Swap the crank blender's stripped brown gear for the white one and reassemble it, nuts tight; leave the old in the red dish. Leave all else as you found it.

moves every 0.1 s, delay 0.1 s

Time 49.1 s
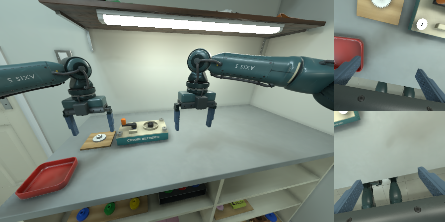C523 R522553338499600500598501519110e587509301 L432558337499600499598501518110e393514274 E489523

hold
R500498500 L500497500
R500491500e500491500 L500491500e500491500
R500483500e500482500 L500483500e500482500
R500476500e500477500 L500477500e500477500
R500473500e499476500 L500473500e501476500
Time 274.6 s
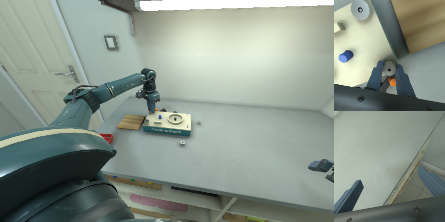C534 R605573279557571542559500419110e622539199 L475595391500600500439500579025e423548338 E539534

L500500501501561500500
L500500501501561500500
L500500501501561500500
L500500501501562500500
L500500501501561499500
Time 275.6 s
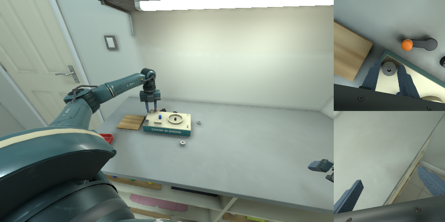C534 R605573279557571542559500419110e622539199 L475595392500600500599500512032e423548338 E539534

L500500500500496500500
L500501500499475500500e500497500
L500501500499452500500
L500500500500441500500
L500500500500439500500
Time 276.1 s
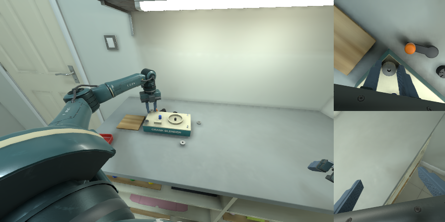C534 R605573279557571542559500419110e622540199 L475595391500600499590500544032e423548338 E539534

L500500500500438500500
L500500500500438500500
L501500500500439499500
L500500500500439499500
L500500500499439500500
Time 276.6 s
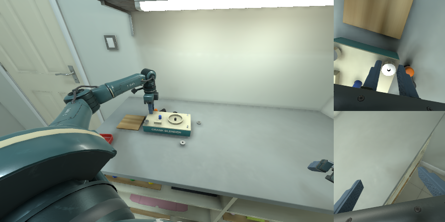C534 R605573279557571542559500419110e622540199 L475595392500600500500500600032e423548338 E539534

L500500500499439500500
L500500500499439500500
L500500500500438500500
L500500500500438500500e499497500
L500500500499438500500
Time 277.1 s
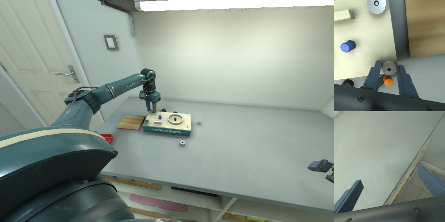C534 R605573279557571542559500419110e622540199 L475595392500600500410500543032e423549338 E539534

L500499500499438500500
L500500500499439500500
L500500500500439500500
L500500500500439500500
L500500500500438500500
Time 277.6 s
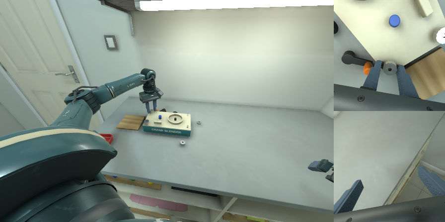C534 R605573279557571542559500419110e622539199 L475595392500600500422500438032e423549338 E539534

L500500500499439500500
L500500500499438500500
L500500500499443500500
L500500500500463500500
L500501500500486500500
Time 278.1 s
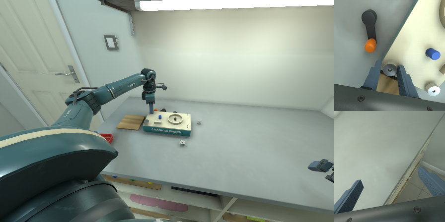C534 R605573279557571542559500419110e622539199 L475595392500600500511500401032e424550338 E539534

hold
L500500500
L500500500500501500468
hold
L500500500500500500500
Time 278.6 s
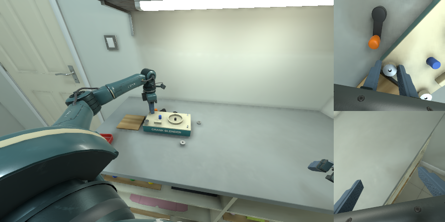C534 R605573279557571542559500419110e622540199 L475595392500600500532500405030e424550338 E539534

hold
L499500500500504500500
L499500500500523500500
L499500501501545500500
L500500501501556500500
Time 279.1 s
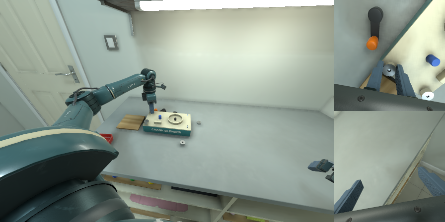C534 R605573279557571542559500419110e622539199 L475595391500600500519500402025e424550338 E539534

L500500501501557500500
L499500501501558500500e499496500
L499500501501558500500
L500500501501558500500
L500500502501559499500
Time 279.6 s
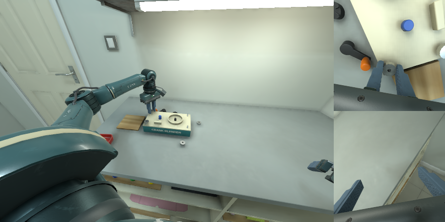C534 R605574279557571542559500419110e622540199 L475596391500600499425499434025e424550338 E539534

L500500502501559499500
L500500502502558499500
L500500502502558499500
L500500502501559499500
L500500502501558499500
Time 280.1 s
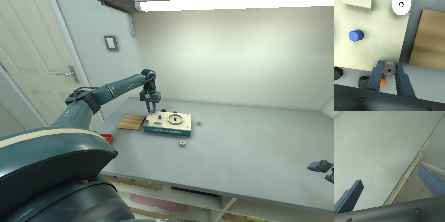C534 R605574279557571542559500419110e622540199 L475596391499600499403500524025e423549338 E539534

L501500502501558499500
L501500501501558499500
L501500501501559499500
L501500501501558499500e499497500
L501500501501558500500
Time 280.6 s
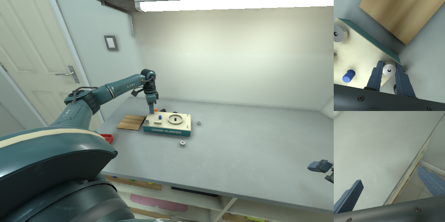C534 R605574279557571542559500419110e622540199 L475596391500600500484500599025e423549338 E539534

L501500501501558500500
L501500501501558500500
L501500501501559500500
L501500500501557500500
L501500500501550499500
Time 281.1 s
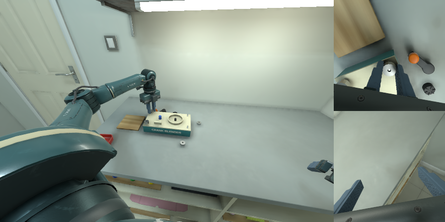C534 R605574279557571542559500419110e622540199 L475596391500600499579501562025e423549338 E539534

L501500500501542499500
L500500500500532500500
L500500500500523500500
L500500500500513500500
hold
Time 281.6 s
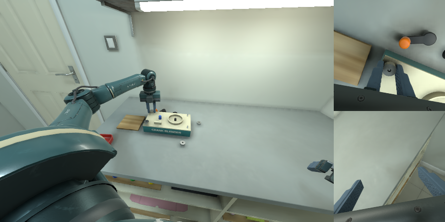C534 R605574279557571542559500419110e622540199 L475596391500600500600500501024e423549338 E539534

hold
L500500500500501500512
hold
hold
hold
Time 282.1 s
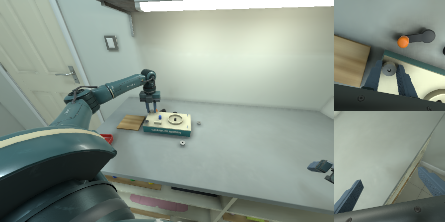C534 R605574279557571542559500419110e622540199 L475596391500600500600500495034e423549338 E539534

L500498500500499500500
L501487499500490500500
L503475497500479500500
L512475485500468500500e500491501
L523483472500461500500
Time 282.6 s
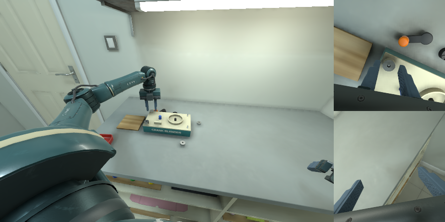C534 R605574279557571542559500419110e622540199 L476590391500600500600500509036e424547338 E539534

L531491462499457500500
L535497457499457499500
L537500455499456499500
L537500455499456500500
L537500455499456500500
